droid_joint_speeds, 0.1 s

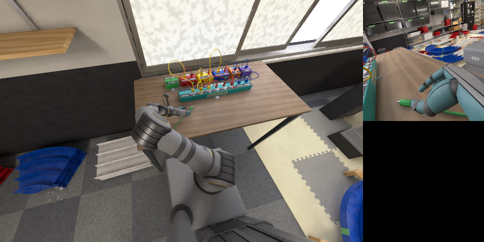R joints -64 53 -42 101 -24 72 -159, 441 9 36, 54 -66 -53, -77 -64 1, 11, tips 13 23 104, 13 55 105, 5 37 62. Torso joints 468. Base. Camera 7 145 626, 52 -11 -85, -21 -98 0

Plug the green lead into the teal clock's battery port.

[0.17, 0.18, 0.04, -0.06, -0.07, -0.25, 0.01, 0.92, 0.000, 0.022, -0.011, 0.000, -0.036, -0.012, 0.000, 0.000, -0.022, 0.000, 0.000, 0.000, 0.00]
